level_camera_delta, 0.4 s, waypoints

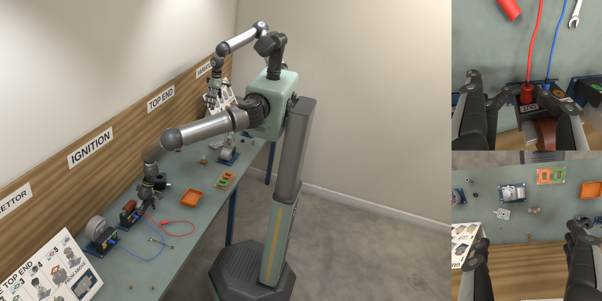R 1 935 2006, 0 100 0, -39 0 -92, 126, tips 0 -75 145, 23 74 147, 0 74 147, -23 74 147. L -337 1306 1435, -19 95 -23, -37 -29 -88, 12, tips 0 16 143, 23 -84 143, 0 -14 145, -23 -77 145. Base. Camera 1362, 4 54 84, 100 -7 0

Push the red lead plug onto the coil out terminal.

R498500500 L504500499501500501488t500462473i500495497m500552454r500500500 B501500499
